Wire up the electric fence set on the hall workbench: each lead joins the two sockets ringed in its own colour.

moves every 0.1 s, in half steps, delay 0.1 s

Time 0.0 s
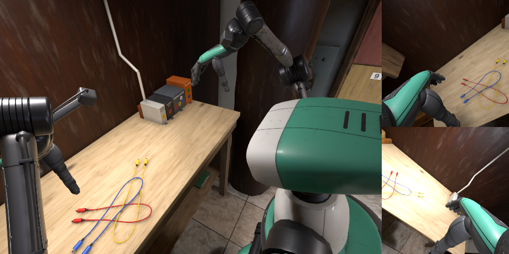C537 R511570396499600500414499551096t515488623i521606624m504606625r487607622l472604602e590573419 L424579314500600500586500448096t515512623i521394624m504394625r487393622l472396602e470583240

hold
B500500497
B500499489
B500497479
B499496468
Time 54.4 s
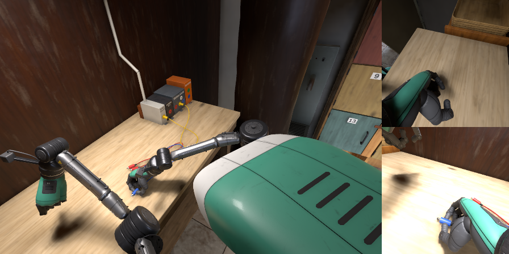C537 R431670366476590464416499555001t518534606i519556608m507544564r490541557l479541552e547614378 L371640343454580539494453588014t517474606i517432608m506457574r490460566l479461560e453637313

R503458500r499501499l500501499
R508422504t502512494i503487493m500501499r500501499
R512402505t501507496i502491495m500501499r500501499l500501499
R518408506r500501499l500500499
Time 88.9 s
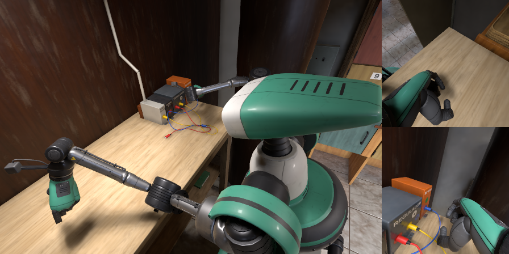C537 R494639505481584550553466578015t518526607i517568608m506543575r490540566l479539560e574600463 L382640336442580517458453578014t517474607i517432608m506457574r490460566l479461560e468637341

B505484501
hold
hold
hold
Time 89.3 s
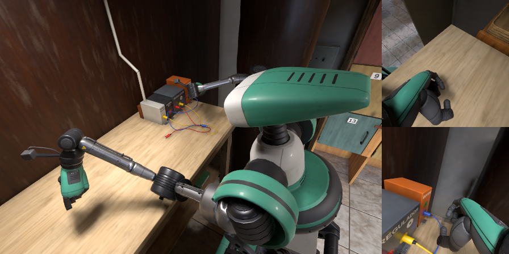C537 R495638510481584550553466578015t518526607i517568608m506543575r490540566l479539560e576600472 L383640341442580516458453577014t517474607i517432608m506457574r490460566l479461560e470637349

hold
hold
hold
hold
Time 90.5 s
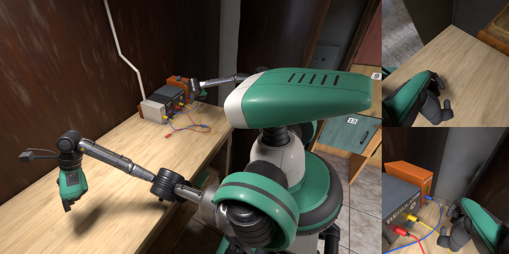C537 R495645500471594518555501584015t518526607i517568608m506543575r490540566l479539560e580602473 L383640342442580516458453578014t517474607i517432608m506457574r490460566l479461560e470637349

R495514447445510515500
R494514445447516515500
R495512444450524515500
R496512441453530515500
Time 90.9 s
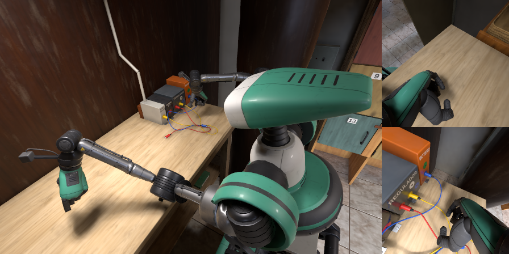C537 R493648487460590485562539569015t518526607i517568608m506543575r490540566l479539560e581604473 L383640342442580516458453578014t517474607i517432608m506457574r490460566l479461560e470637349

R496512441461540512500e506504501
R497510443467546507500
R498508447473550499500
R499510454476552493500
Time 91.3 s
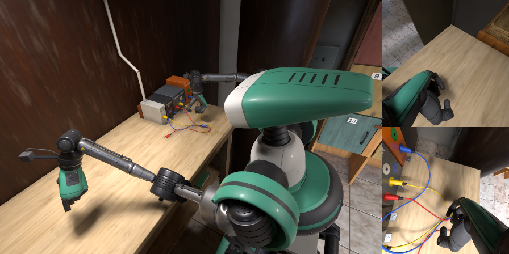C537 R492650474448583478576556533015t518526607i517568608m506543575r490540566l479539560e580605473 L383640342442580516458453578014t517474607i517432608m506457574r490460566l479461560e471637349

R498508463480554491500
R500504469483554488500
R501504473483552486500
R502504477480552485500
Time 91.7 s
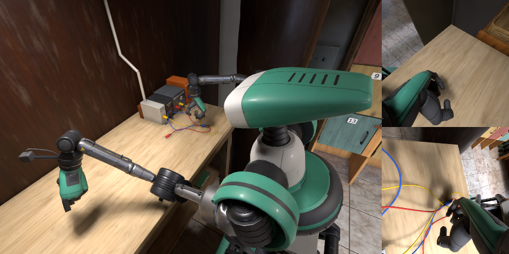C537 R492651467448585487586551491015t518526607i517568608m506543575r490540566l479539560e576606473 L383640342442580516458453578014t517474607i517432608m506457574r490460566l479461560e471637349

R502504480480552485500e486500499
R502502483480552485500e492498499
R503502487483552486500e497502500
R505502491483552486500e503502500
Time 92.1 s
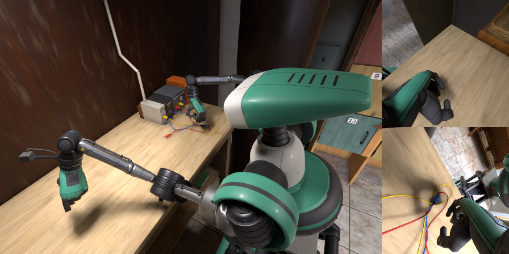C537 R493652464454589494579537451015t518526607i517568608m506543575r490540566l479539560e574606473 L383640342442580516458453578014t517474607i517432608m506457574r490460566l479461560e470637349

R506502492483554486500
R506502495486554486500
R505504496487554485500
R504504499489554480500
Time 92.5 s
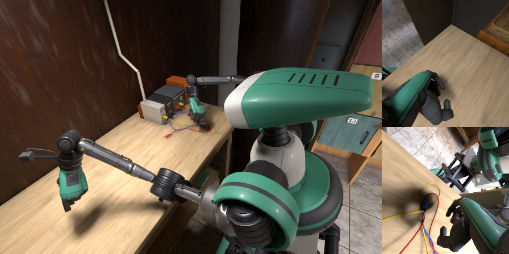C537 R494653463464593500556522420015t518526607i517568608m506543575r490540566l479539560e576607473 L383640342442580516458453578014t517474607i517432608m506457574r490460566l479461560e470637349

R507504502491552476500
R508504504492550475500
R508504504494550474500
R508504506495548468500
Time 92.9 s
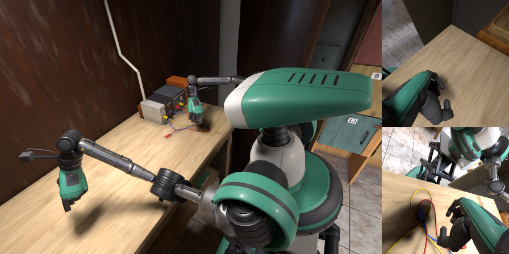C537 R496654464483598505523509403015t518526607i517568608m506543575r490540566l479539560e576608473 L383640342442580516458453578014t517474607i517432608m506457574r490460566l479461560e470637349

R508504509494544464500
R509506511494542461500
R509506511494538458500
R510508515493536457500
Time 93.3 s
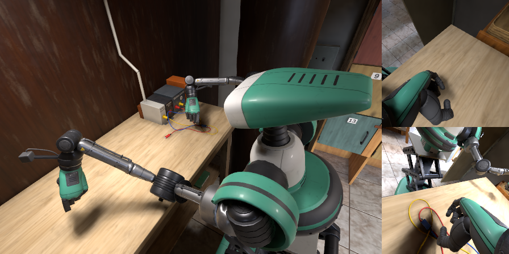C537 R499656466514599500493501400015t518526607i517568608m506543575r490540566l479539560e570608472 L383640342442580516458453578014t517474607i517432608m506457574r490460566l479461560e470637349

R511510517491532458500
R511514517491528461500
R511522517493518472500
R511528517496510485500
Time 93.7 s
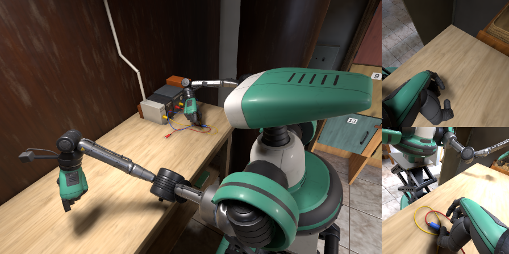C537 R502658469538592489473500404015t518526607i517568608m506543575r490540566l479539560e564610471 L383640342442580516458453578014t517474607i517432608m506457574r490460566l479461560e470637349

R506520511499504493500e492502496
hold
hold
R502498499
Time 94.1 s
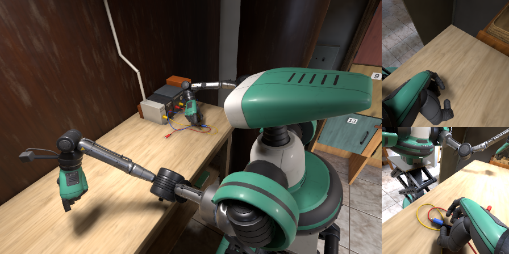C537 R503662470542590487471500404015t518526607i517568608m506543575r490540566l479539560e562611470 L383640342442580516458453578014t517474607i517432608m506457574r490460566l479461560e470637349

R504500499
R512502493500500503500
R520506486502502506500
R520516486504502507500
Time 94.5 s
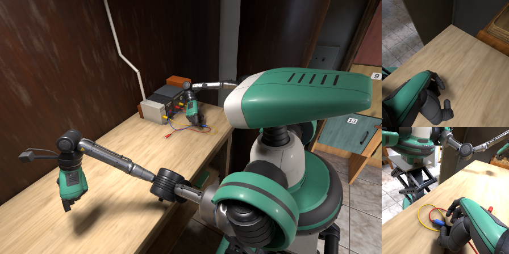C537 R505662469540591488470500404015t518526607i517568608m506543575r490540566l479539560e566611471 L383640342442580516458453578014t517474607i517432608m506457574r490460566l479461560e470637349

R514526489502502506500
R506528495501502504500
R502524499
R500512500
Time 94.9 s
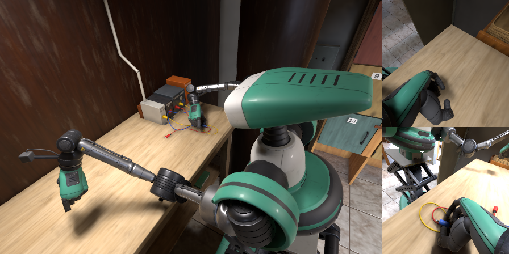C537 R507668468537592488469500405015t518526607i517568608m506543575r490540566l479539560e570612472 L383640342442580516458453578014t517474607i517432608m506457574r490460566l479461560e471637349

hold
R502500499
hold
hold
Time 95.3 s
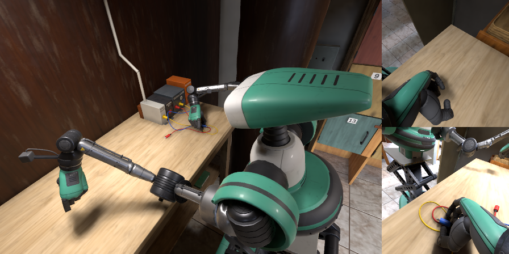C537 R507669468537592488469500405015t518526607i517568608m506543575r490540566l479539560e570613472 L383640342442580516458453578014t517474607i517432608m506457574r490460566l479461560e470637349

hold
R500500500
R498502501t500503500i500497500
Rt500505500i501495500
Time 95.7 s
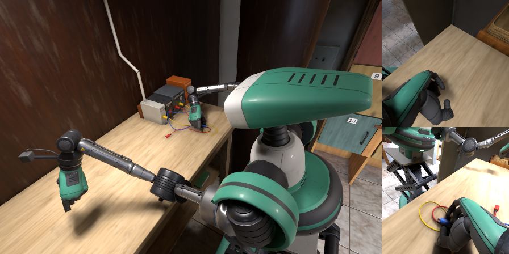C537 R507669468537592488469500405015t518526607i517568608m506543575r490540566l479539560e570613472 L383640342442580516458453578014t517474607i517432608m506457574r490460566l479461560e470637349

hold
Ri501495500
Ri500495500
Rt500502500i500495500
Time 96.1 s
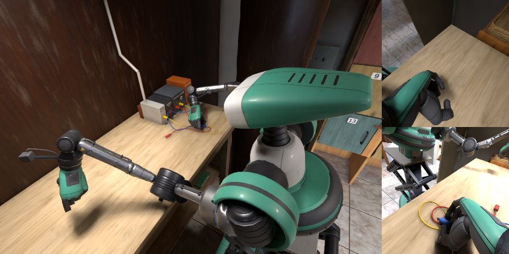C537 R507669468537592488469500405007t518530607i518562608m506543575r490540566l479539560e570613472 L383640342442580516458453578014t517474607i517432608m506457574r490460566l479461560e471637349

Rt500503500i500495500
Rt500504500i501495500
Rt500501500i501494500
Rt500502498i501496498
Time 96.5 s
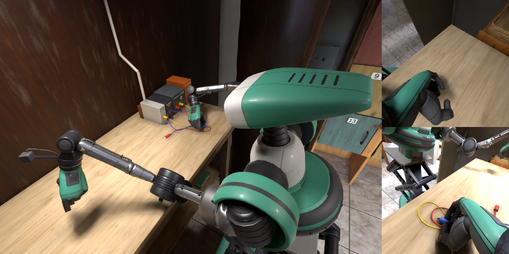C537 R507669468537592488469500405003t518532607i519558609m506543575r490540566l479539560e570613472 L383640342442580516458453578014t517474607i517432608m506457574r490460566l479461560e471637349

Rt501511494i502489493m500500497r500500498l500501498
Rt502518490i503484489r500500497l500500497
Rt502519489i503483488m500500497r500500497l501500497
Rt502518490i503483489m500500497r500500497l501500497
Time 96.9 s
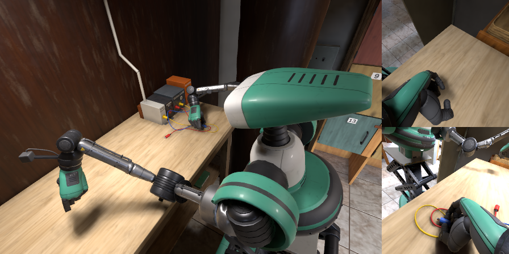C537 R507669468537592488469500405001t518534606i519556608m506543572r490540563l479539557e570613472 L383640342442580516458453578014t517474607i517432608m506457574r490460566l479461560e470637349

Rm500500497r500500497
Rm500500497r500500497l500500498
Rm500500497r500500497l500500498
hold
Rm500500497r500501497l500501498
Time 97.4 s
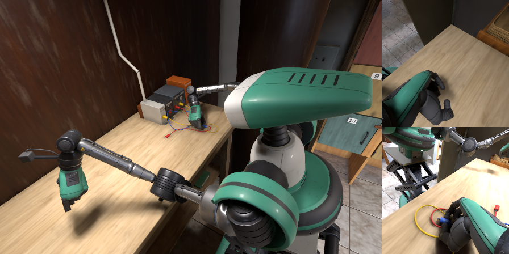C537 R507669468537592488469500405001t518534606i519557608m506543567r491540559l479539554e570613472 L383640342442580516458453578014t517474607i517432608m506457574r490460566l479461560e470637349

hold
R500494500
R502474499m500501498r499501499l500501499
R502454499506498501500
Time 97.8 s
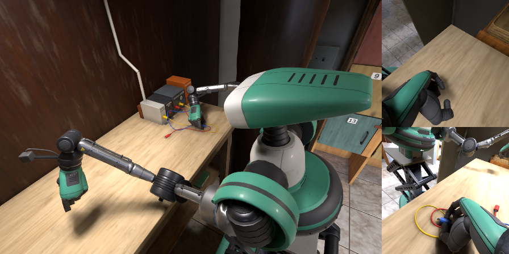C537 R507667468537592488469500405001t518534606i519557608m506544564r490541557l479541552e570612472 L383640342442580516458453578014t517474607i517432608m506457574r490460566l479461560e470637349

R500452500521488503500
R497464503535478505500m500501499r500502499l500501499
R497478505540470508500
R496486508542466510500
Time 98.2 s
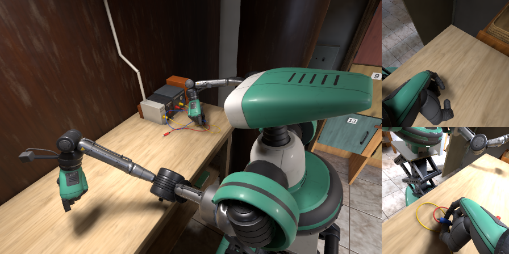C537 R507659469534593510480517404001t518534606i519557608m506545563r490542556l478542551e572607472 L383640342442580516458453578014t517474607i517432608m506457574r490460566l479461560e470637349

R496490508537460511500
R496490508532456510500
R498492510526452510500e509482498
R497494513522450511500e510486500
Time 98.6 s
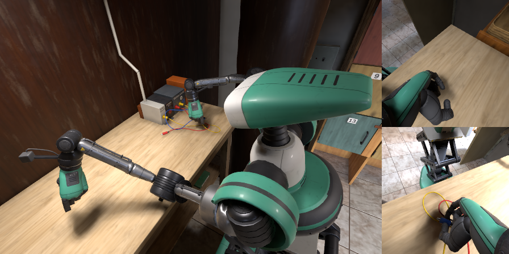C537 R505657473515588546511544411001t518535606i519557608m506545563r490543556l478542551e573602472 L383640342442580516458453578014t517474607i517432608m506457574r490460566l479461560e471637349

R496496514519448510500e516490500
R497498515515448509500
R497494518511446507500
R498498520508446506500
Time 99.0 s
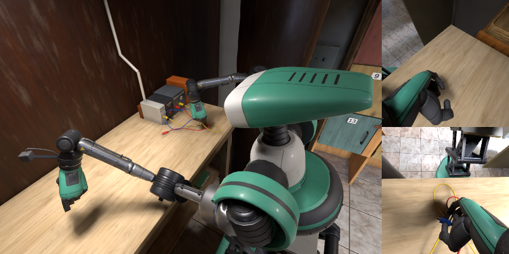C537 R503656477489582557540556427001t518535606i519557608m506545563r490543556l478542551e577601472 L383640342442580516458453578014t517474607i517432608m506457574r490460566l479461560e471636349

R495496522507446505500
R495496525504444502500
R494496534503444500500
R493496542503444500500
